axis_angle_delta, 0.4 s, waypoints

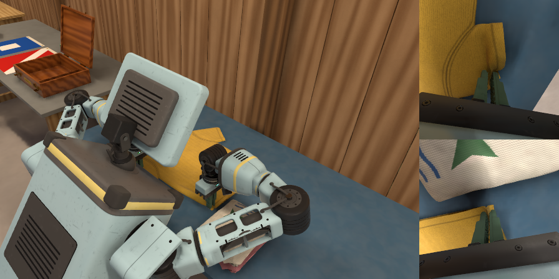R 416 -111 14, -1 0 -100, -100 1 1, 4. L 342 205 14, 1 0 -100, -100 1 -1, 7. Base. Camera -194 -646 872, 60 55 -58, 69 -73 3

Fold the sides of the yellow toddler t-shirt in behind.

right position: 0.0 0.0 -0.3; gripper: 0.6
left position: 0.0 0.0 -0.3; rotation: 0.60 0.80 0.00 0.5; gripper: 0.6
